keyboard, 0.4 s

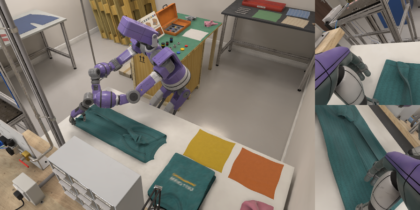R -460 1195 1391, 0 100 0, 12 0 -99, 49, tips 14 15 124, 21 79 126, 4 79 125, -12 80 121. L -571 1196 1181, 0 100 0, 98 0 21, 49, tips 15 -15 124, 21 -79 125, 4 -79 125, -13 -79 121. Base. Camera 2067, -1 67 75, 100 2 0

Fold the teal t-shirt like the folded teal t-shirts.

B 25 18 -5.8
